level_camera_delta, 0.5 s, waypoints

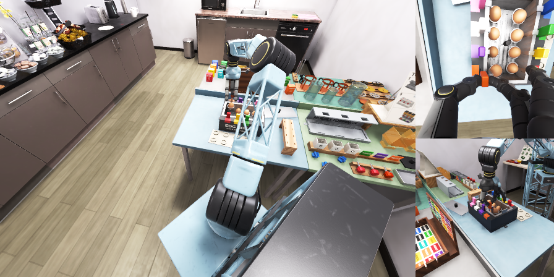R 181 625 952, 11 99 -13, -25 -10 -96, 10, tips 0 -18 176, 30 95 176, 0 16 178, -30 95 176. Camera 1583, 0 77 64, 100 0 0

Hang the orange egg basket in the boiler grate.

R511436489500500500490t500514494i500500500m500479490r500500500
